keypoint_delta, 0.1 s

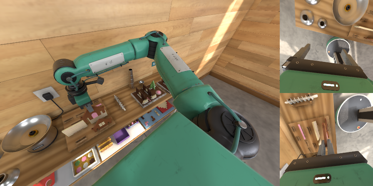R -244 385 269, 0 100 -1, 60 -1 -80, 8. L -538 285 -10, 0 100 0, 78 0 63, 110. Base. Camera 600, 0 71 70, 100 0 0

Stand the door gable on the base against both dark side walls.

R540506534505499499500499506 L500500500 B500500500
